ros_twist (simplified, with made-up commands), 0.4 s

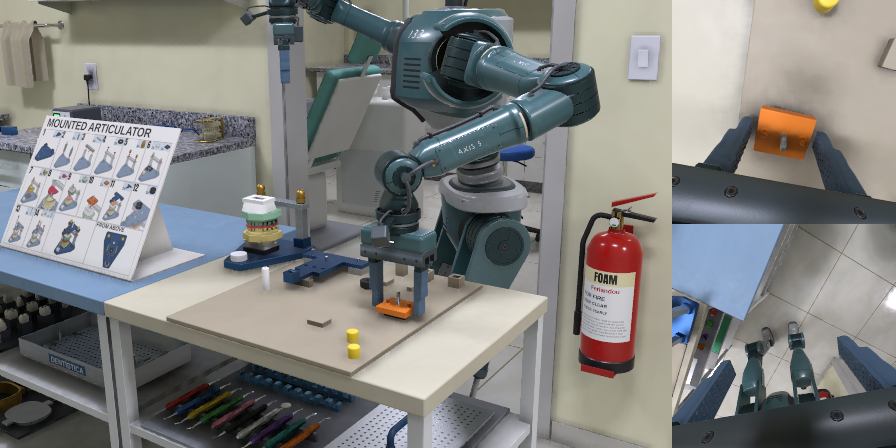R 398 -124 1191, 0 0 -100, 0 -100 0, 110. L 240 580 890, 0 0 -100, 77 -64 0, 65. Base. Camera 416 1707 1332, -7 -96 -26, -100 8 -2

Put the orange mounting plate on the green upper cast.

right_twist: {linear: {x: 0.000, y: 0.000, z: 0.000}, angular: {x: 0.00, y: 0.00, z: 0.00}}
right_gripper: {position: 0.110}
left_twist: {linear: {x: 0.000, y: 0.000, z: 0.000}, angular: {x: 0.00, y: -0.01, z: 0.00}}
left_gripper: {position: 0.043}
cmd_vel: {linear: {x: 0.000, y: 0.000}, angular: {z: 0.000}}
